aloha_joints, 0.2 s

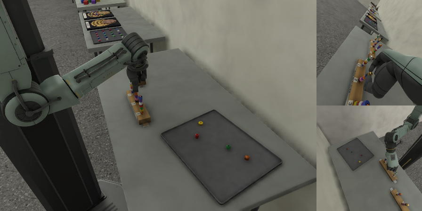R joints -84 -8 114 30 -84 -54, 8 379 105, 0 0 -100, -77 63 0, 5, tips 22 39 128, 24 74 130, 8 52 90, -13 49 80. Torso joints 772. Base. Camera 635 -65 594, -59 53 -61, 69 73 -3
[-1.461, -0.142, 1.988, 0.531, -1.472, -0.948, 0.05, 0.022, 0.039, 0.128, 0.024, 0.074, 0.130, 0.008, 0.052, 0.090, -0.013, 0.049, 0.080, 0.772, 0.000, 0.000, 0.000]

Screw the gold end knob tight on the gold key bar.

[-1.461, -0.142, 1.988, 0.530, -1.472, -0.946, 0.00, 0.022, 0.041, 0.128, 0.025, 0.068, 0.131, 0.008, 0.052, 0.089, -0.013, 0.048, 0.079, 0.772, 0.000, 0.000, 0.000]
